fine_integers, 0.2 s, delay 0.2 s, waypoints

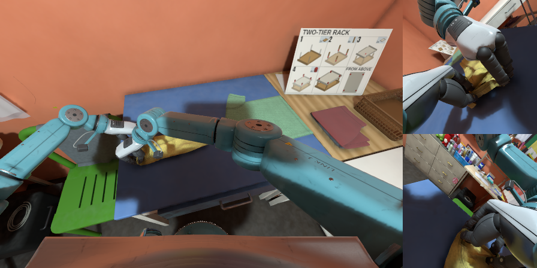R 386 249 807, -2 7 -100, -21 97 7, 0, tips 16 32 124, 21 46 124, 4 46 125. L 475 256 806, 5 -16 -98, -27 95 -17, 0, tips 16 -41 124, 22 -56 126, 4 -55 124. Base. Head 0 55. Camera 154 0 1316, 57 0 -82, 0 -100 0
38617,24897,80665,3355,-31131,-1067,0,1620,3187,12393,2131,4602,12422,375,4605,12537,47546,25649,80578,-4316,30718,-2661,1,1644,-4077,12405,2230,-5629,12623,363,-5527,12449,0,0,0,-10,9586

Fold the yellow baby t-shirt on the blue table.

38585,25198,80022,3301,-31137,-1562,172,1510,3414,12391,2105,6058,12636,369,5953,12636,47413,26301,79921,-4342,30718,-2802,471,1538,-3265,12404,2068,-6168,12523,376,-6209,12526,-8,30,10,-146,9565
